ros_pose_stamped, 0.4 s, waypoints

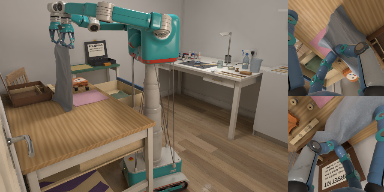R 620 -169 1228, 7 2 -100, 92 38 7, 0, tips 0 -7 123, 76 0 122, 0 6 123, -76 0 122. L 555 33 1220, 7 2 -100, 93 37 8, 1, tips 0 8 120, 75 0 122, 0 -6 118, -76 0 122. Base. Camera 551 1429 1383, -30 -89 -35, -94 33 -2
right_pose: {position: {x: 0.6204, y: -0.1686, z: 1.2275}, orientation: {x: 0.557, y: 0.830, z: 0.028, w: 0.026}}
right_gripper: {position: 0.0000}
right_thumb: {thumb_x: 0.0000, thumb_y: -0.0067, thumb_z: 0.1226}
right_index: {index_x: 0.0757, index_y: 0.0000, index_z: 0.1215}
right_middle: {middle_x: 0.0000, middle_y: 0.0064, middle_z: 0.1229}
right_ring: {ring_x: -0.0757, ring_y: 0.0000, ring_z: 0.1220}
left_pose: {position: {x: 0.5546, y: 0.0328, z: 1.2195}, orientation: {x: 0.560, y: 0.828, z: 0.029, w: 0.024}}
left_gripper: {position: 0.0006}
left_thumb: {thumb_x: 0.0000, thumb_y: 0.0079, thumb_z: 0.1197}
left_index: {index_x: 0.0750, index_y: 0.0000, index_z: 0.1215}
left_middle: {middle_x: 0.0000, middle_y: -0.0060, middle_z: 0.1184}
left_ring: {ring_x: -0.0757, ring_y: 0.0000, ring_z: 0.1219}
base: {forward: 0.0000, left: 0.0000, turn_left: 0.000}

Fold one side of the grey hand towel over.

right_pose: {position: {x: 0.6210, y: -0.1690, z: 1.2581}, orientation: {x: 0.557, y: 0.830, z: 0.027, w: 0.026}}
right_thumb: {thumb_x: 0.0000, thumb_y: 0.0168, thumb_z: 0.1048}
right_index: {index_x: 0.0760, index_y: 0.0000, index_z: 0.1213}
right_middle: {middle_x: 0.0000, middle_y: -0.0273, middle_z: 0.0932}
right_ring: {ring_x: -0.0762, ring_y: 0.0000, ring_z: 0.1216}
left_pose: {position: {x: 0.5543, y: 0.0336, z: 1.2492}, orientation: {x: 0.560, y: 0.828, z: 0.029, w: 0.024}}
left_gripper: {position: 0.0000}
left_thumb: {thumb_x: 0.0000, thumb_y: -0.0088, thumb_z: 0.1076}
left_index: {index_x: 0.0760, index_y: 0.0000, index_z: 0.1212}
left_middle: {middle_x: 0.0000, middle_y: 0.0169, middle_z: 0.0994}
left_ring: {ring_x: -0.0755, ring_y: 0.0000, ring_z: 0.1220}
base: {forward: -0.0002, left: 0.0000, turn_left: 0.001}
